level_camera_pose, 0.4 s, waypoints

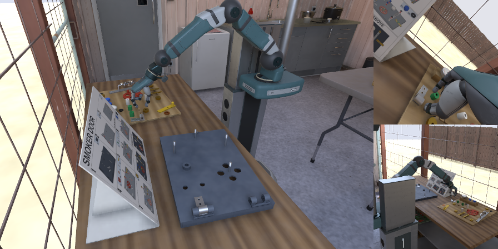R -208 497 963, 0 100 0, -96 0 -27, 17, tips 15 24 124, 16 69 125, 7 44 74. Base. Camera 581, 1 53 85, 100 -1 0
R448624491500600500404500473017t500500500i500500500m500500500 B500500500

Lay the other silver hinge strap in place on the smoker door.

R448638488500600498403500474017i500499500
